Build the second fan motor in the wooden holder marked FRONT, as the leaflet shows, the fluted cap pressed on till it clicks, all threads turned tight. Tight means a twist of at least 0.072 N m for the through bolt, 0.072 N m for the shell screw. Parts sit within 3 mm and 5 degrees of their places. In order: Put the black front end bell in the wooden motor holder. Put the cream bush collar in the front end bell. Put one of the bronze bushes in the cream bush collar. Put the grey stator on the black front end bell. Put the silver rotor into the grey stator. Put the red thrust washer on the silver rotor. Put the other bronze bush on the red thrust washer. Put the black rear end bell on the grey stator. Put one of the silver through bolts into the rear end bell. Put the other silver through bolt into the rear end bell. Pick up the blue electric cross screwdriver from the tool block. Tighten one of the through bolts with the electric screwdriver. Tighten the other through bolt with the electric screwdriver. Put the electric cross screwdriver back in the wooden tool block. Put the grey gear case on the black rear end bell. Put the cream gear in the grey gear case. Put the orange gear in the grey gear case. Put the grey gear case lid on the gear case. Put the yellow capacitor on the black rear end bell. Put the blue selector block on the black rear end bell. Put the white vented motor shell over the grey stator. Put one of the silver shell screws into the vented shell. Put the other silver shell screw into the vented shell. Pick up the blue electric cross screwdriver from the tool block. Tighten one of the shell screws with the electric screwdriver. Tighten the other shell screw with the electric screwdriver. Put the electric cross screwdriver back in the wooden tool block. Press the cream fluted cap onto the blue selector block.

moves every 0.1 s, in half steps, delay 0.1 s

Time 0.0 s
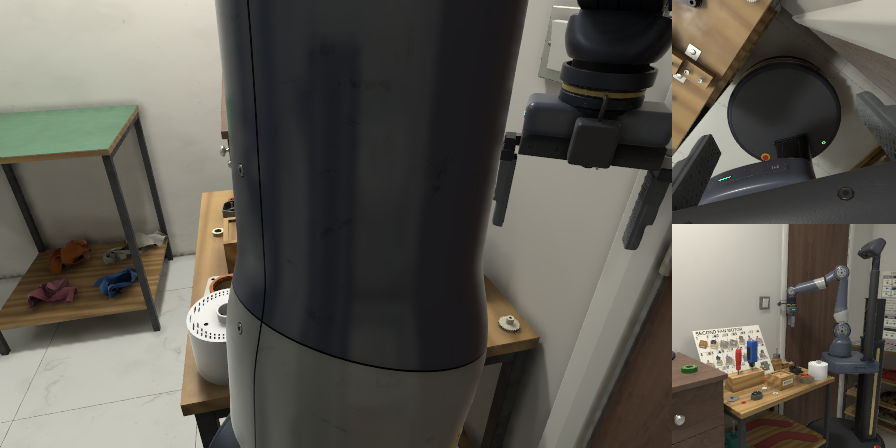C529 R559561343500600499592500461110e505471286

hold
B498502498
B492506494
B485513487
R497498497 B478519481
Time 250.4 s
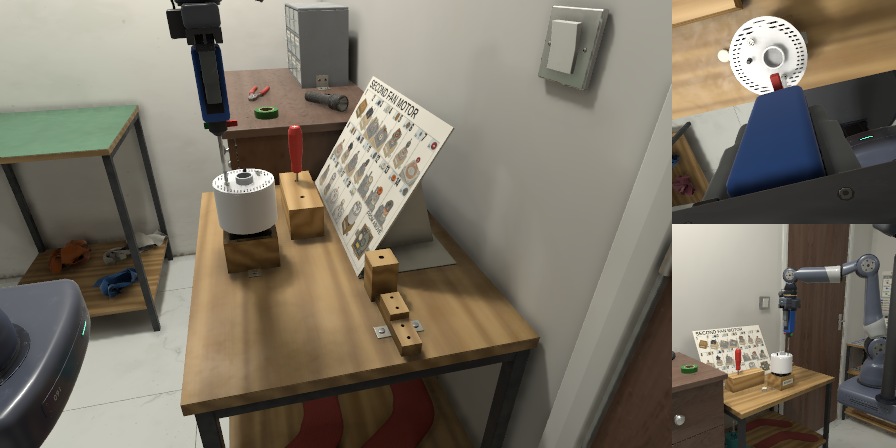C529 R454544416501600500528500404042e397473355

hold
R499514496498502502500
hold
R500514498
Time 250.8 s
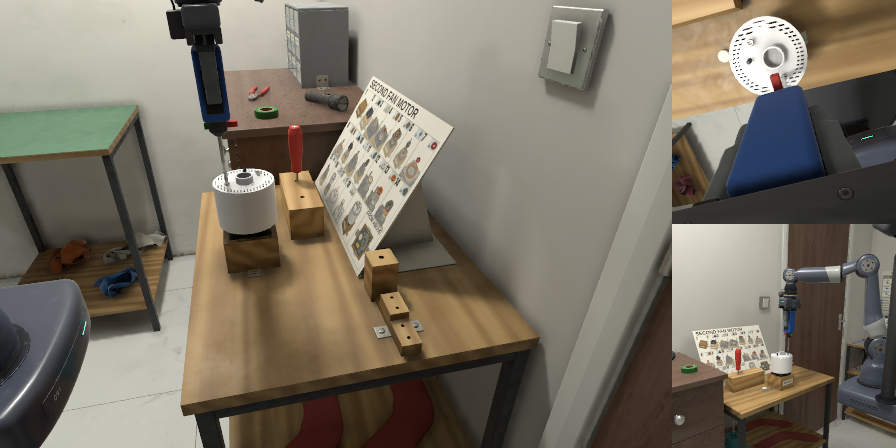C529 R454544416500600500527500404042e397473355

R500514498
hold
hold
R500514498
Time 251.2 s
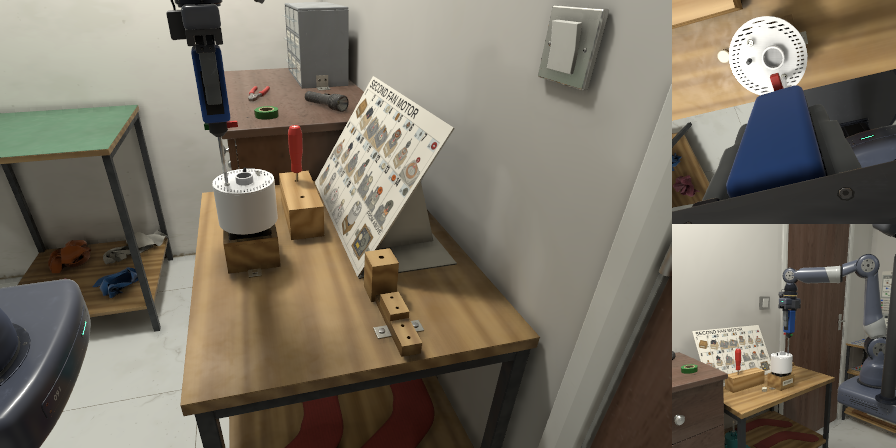C529 R454544416500600500527500404042e397473355

R499516496498502502500
hold
R500514498
R500514498
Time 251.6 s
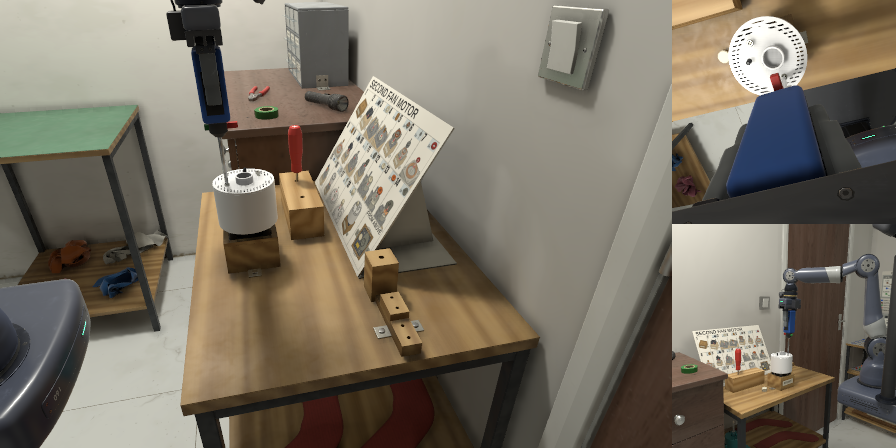C529 R455544416500600500526500404042e397473355

hold
R499514496498502500500
hold
R500514498
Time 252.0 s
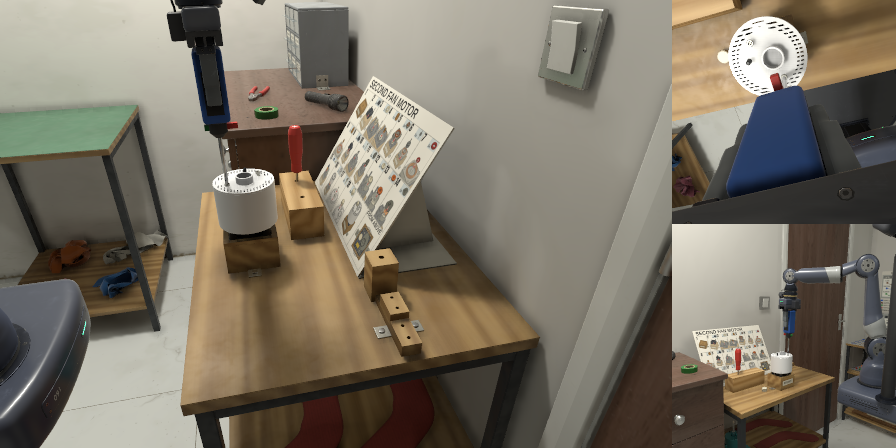C529 R454544416501600500527500404042e397473355

hold
R502498498500500500500
R502498498
hold
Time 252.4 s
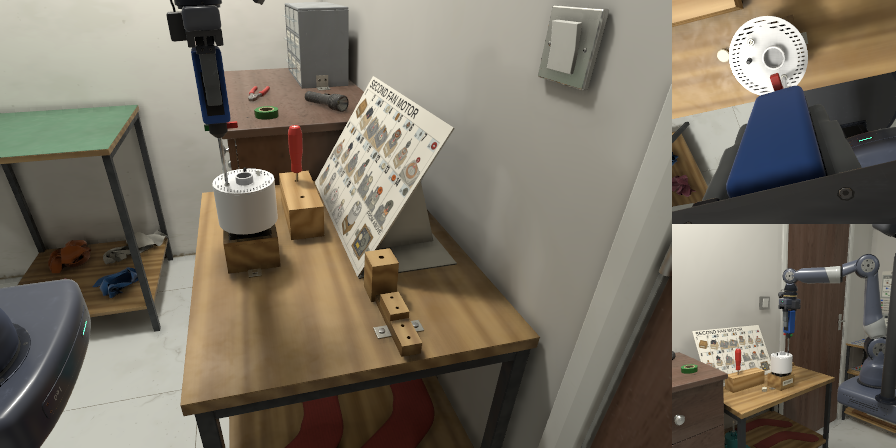C529 R454544416501600500529500404042e397473355

hold
hold
R500498498500498498500
R500498498502490498500
R500498498502486498500
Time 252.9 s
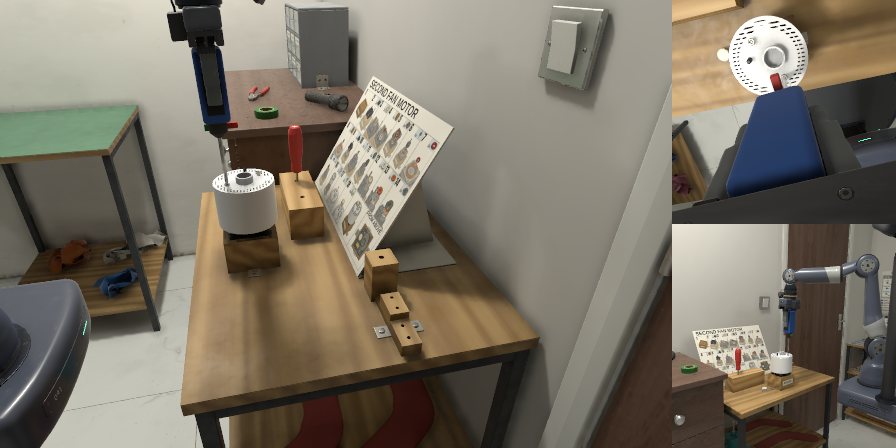C529 R454544416501600500530500405042e397473355

R502498498502486498500
R502498498500490498500
R500496498
R500492498
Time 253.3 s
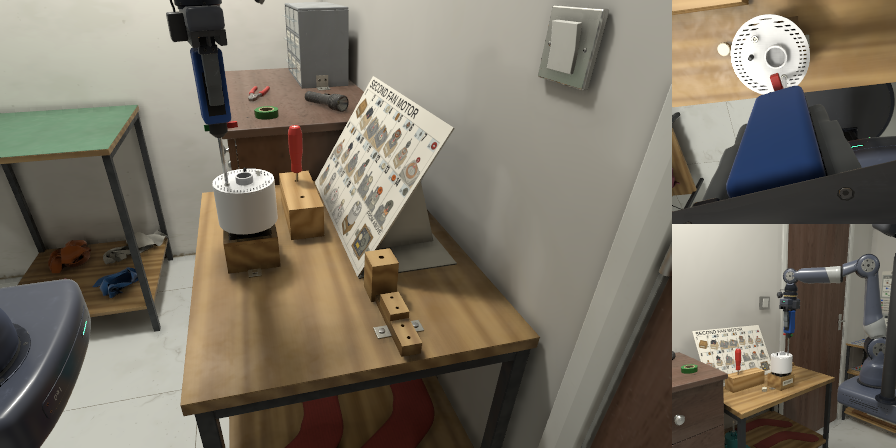C529 R454544416501600500539500408042e397473355

R500490498
hold
R500496498
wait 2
R500484498
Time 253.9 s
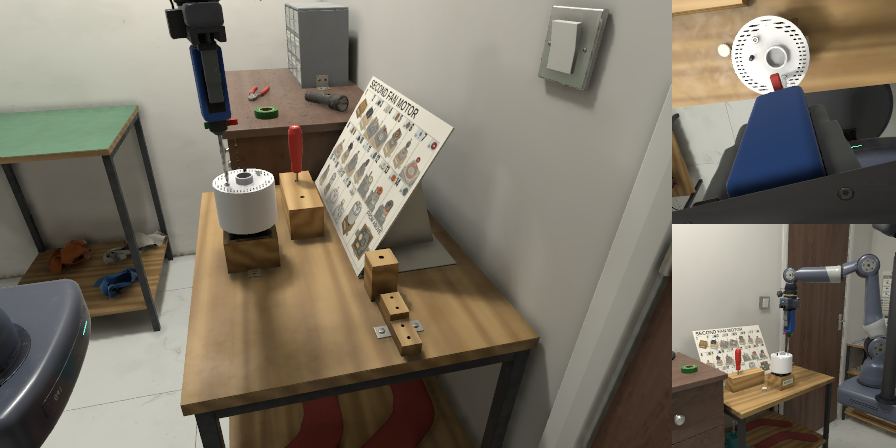C529 R454543416502600500539499408042e396473355

R502470500
R515470511502498500500
R530478524500494502500
R546490539500492502500
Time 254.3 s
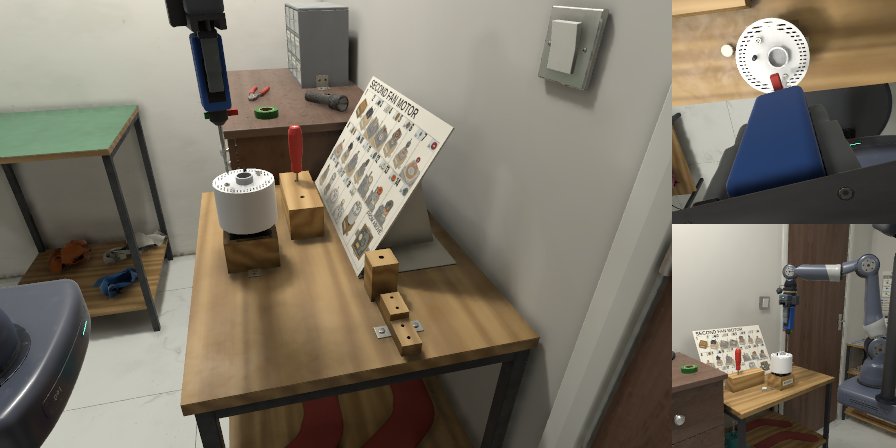C529 R456539417502600501539500408042e397473355

R554500547500490500500
R540508534500492500500
R520512516
R505506503
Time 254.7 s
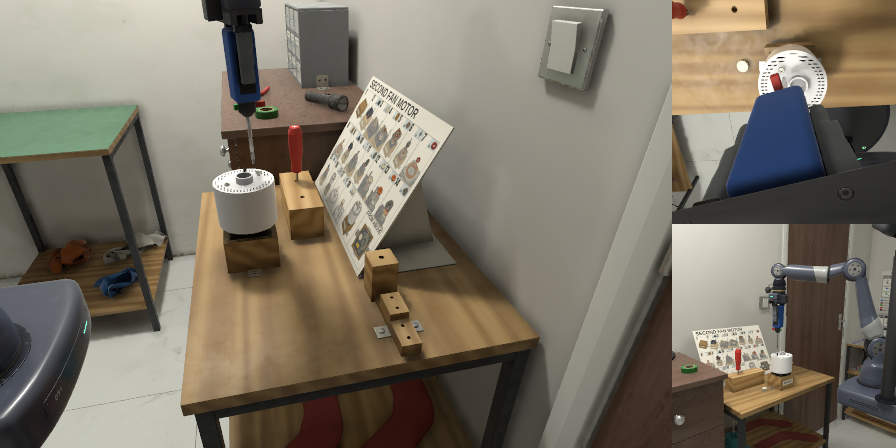C529 R466539426500600500545500411042e407477365

R500500498
hold
hold
R500500498
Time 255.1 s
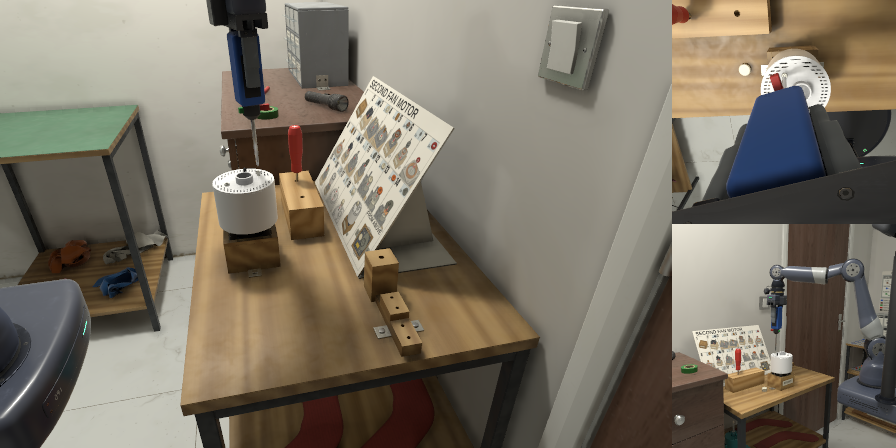C529 R466540427501600500545500411042e407478366

R500502498
R500504498
R500504498
R500506498
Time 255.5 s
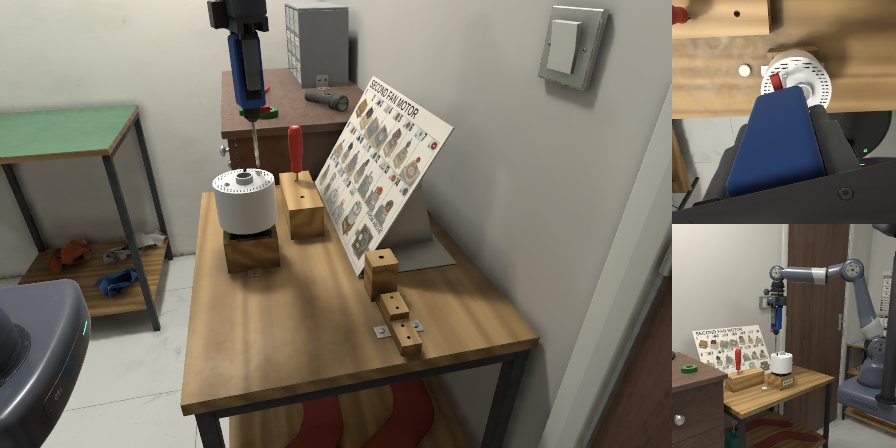C529 R467542427501600500545500411042e407478366

R497506497
hold
R500500498
hold
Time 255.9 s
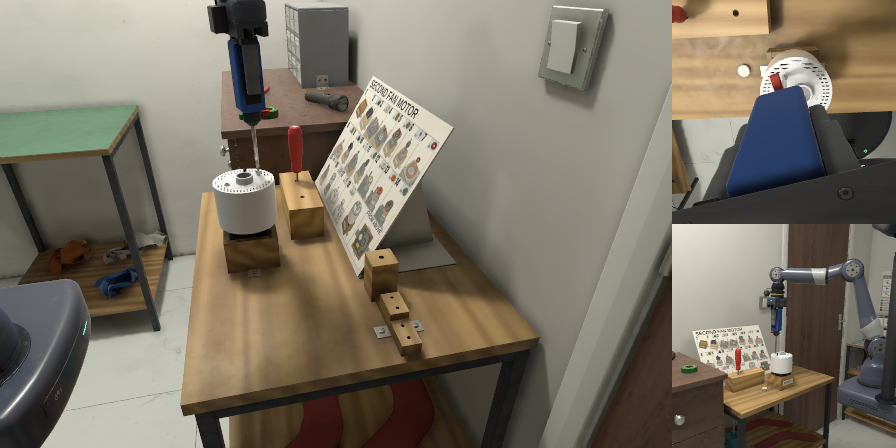C529 R466543427501600500545500411042e407478366

R500498498500500500500
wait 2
R500502498
R500506498
R500510498
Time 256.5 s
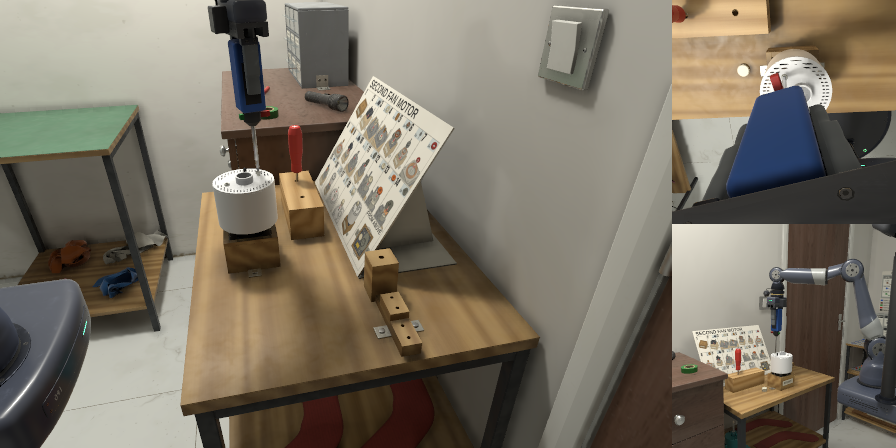C529 R466543427500600500545500411042e408478366

R500510498
R502512498500502500500
R502514500
hold
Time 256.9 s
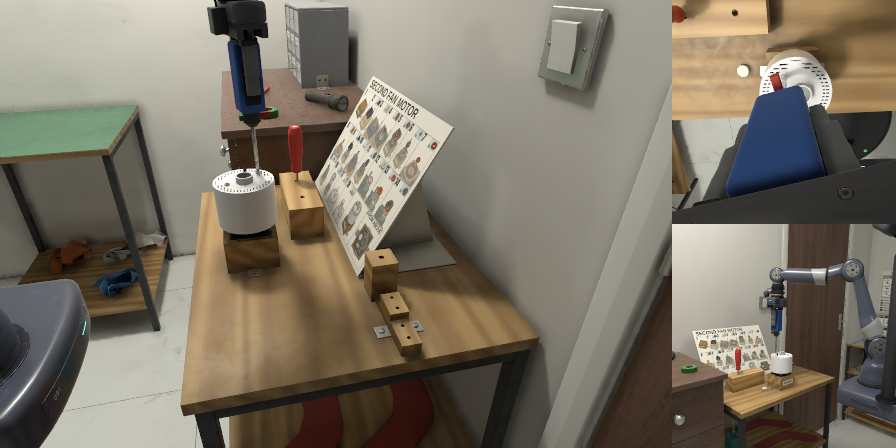C529 R466544427501600500545500411042e408478366

hold
R500514498
hold
hold
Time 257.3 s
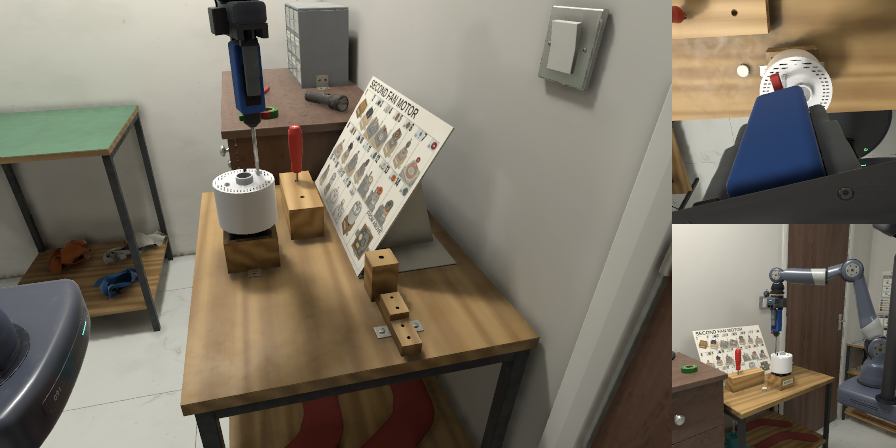C529 R466544427500600500544500410042e408478366

R502514500500502500500
hold
R502514500
hold
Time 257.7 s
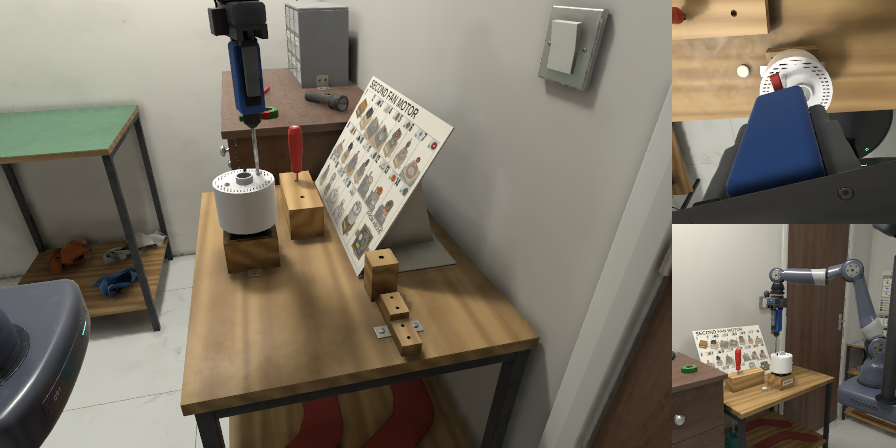C529 R466544427500600500544500410042e408478366

R500514498
hold
R502514500500502500500
R502514500
